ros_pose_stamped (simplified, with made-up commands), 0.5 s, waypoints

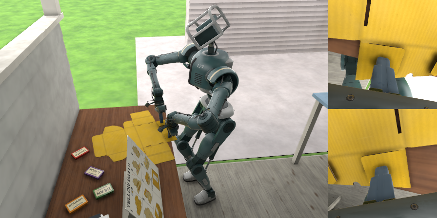R 338 -39 802, -1 35 -94, 3 -94 -35, 0. L 333 125 800, 0 -34 -94, 3 -94 34, 0. Base. Camera 742 1297 1839, -25 -79 -56, -95 30 0
right_pose: {position: {x: 0.3378, y: -0.0392, z: 0.8022}, orientation: {x: -0.984, y: -0.014, z: 0.003, w: 0.175}}
right_gripper: {position: 0.0000}
left_pose: {position: {x: 0.3334, y: 0.1248, z: 0.8003}, orientation: {x: 0.985, y: 0.014, z: -0.005, w: 0.171}}
left_gripper: {position: 0.0000}
base: {forward: 0.0000, left: 0.0000, turn_left: 0.000}

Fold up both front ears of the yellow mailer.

right_pose: {position: {x: 0.3384, y: -0.0383, z: 0.7981}, orientation: {x: -0.984, y: -0.015, z: 0.003, w: 0.176}}
left_pose: {position: {x: 0.3328, y: 0.1240, z: 0.7931}, orientation: {x: 0.985, y: 0.014, z: -0.003, w: 0.170}}
left_gripper: {position: 0.0002}
base: {forward: -0.0001, left: 0.0001, turn_left: 0.000}
